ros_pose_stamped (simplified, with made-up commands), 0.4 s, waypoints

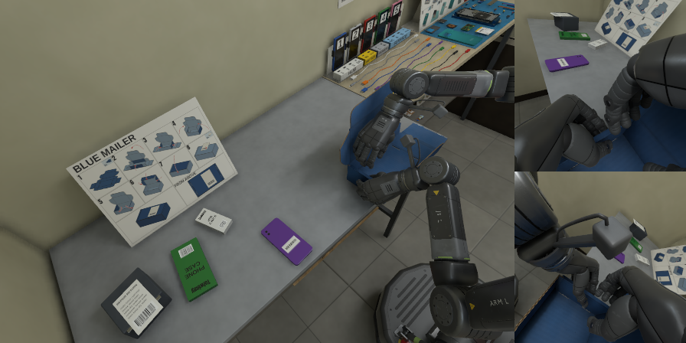R 454 54 916, 0 0 -100, -3 100 0, 34, tips 15 22 124, 21 71 126, 4 71 125, -12 72 121, -28 74 109. L 453 94 843, 64 -26 -72, -24 -96 13, 6, tips 17 -30 124, 21 -52 125, 3 -49 126, -13 -49 121, -28 -49 109. Base. Camera 177 598 1575, 57 -31 -76, -62 -78 -14
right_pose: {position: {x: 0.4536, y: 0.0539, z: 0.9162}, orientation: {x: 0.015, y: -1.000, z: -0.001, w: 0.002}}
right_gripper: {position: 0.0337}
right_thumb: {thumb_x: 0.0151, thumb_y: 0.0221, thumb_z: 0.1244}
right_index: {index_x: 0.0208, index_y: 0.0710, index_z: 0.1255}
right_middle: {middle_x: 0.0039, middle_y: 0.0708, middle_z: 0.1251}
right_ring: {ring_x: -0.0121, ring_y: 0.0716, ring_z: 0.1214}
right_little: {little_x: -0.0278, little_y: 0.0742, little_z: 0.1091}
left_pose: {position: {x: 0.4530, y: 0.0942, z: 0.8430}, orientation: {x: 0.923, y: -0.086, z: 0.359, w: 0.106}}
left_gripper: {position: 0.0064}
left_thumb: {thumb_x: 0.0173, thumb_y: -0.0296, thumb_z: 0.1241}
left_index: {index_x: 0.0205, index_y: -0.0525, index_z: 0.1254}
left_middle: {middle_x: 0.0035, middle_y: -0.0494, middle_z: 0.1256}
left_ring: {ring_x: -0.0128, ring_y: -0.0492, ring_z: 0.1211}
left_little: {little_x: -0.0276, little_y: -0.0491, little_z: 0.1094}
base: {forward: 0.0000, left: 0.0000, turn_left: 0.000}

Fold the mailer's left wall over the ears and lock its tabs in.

right_pose: {position: {x: 0.4531, y: 0.0563, z: 0.9036}, orientation: {x: 0.019, y: -1.000, z: -0.001, w: 0.002}}
right_gripper: {position: 0.0324}
right_thumb: {thumb_x: 0.0150, thumb_y: 0.0231, thumb_z: 0.1244}
right_index: {index_x: 0.0208, index_y: 0.0693, index_z: 0.1256}
right_middle: {middle_x: 0.0039, middle_y: 0.0689, middle_z: 0.1251}
right_ring: {ring_x: -0.0121, ring_y: 0.0698, ring_z: 0.1215}
right_little: {little_x: -0.0278, little_y: 0.0723, little_z: 0.1092}
left_pose: {position: {x: 0.4533, y: 0.0948, z: 0.8423}, orientation: {x: 0.925, y: -0.087, z: 0.354, w: 0.104}}
left_gripper: {position: 0.0000}
left_thumb: {thumb_x: 0.0186, thumb_y: -0.0384, thumb_z: 0.1217}
left_index: {index_x: 0.0211, index_y: -0.0506, index_z: 0.1248}
left_middle: {middle_x: 0.0043, middle_y: -0.0430, middle_z: 0.1225}
left_ring: {ring_x: -0.0128, ring_y: -0.0493, ring_z: 0.1211}
left_little: {little_x: -0.0276, little_y: -0.0498, little_z: 0.1093}
base: {forward: 0.0001, left: -0.0002, turn_left: 0.000}
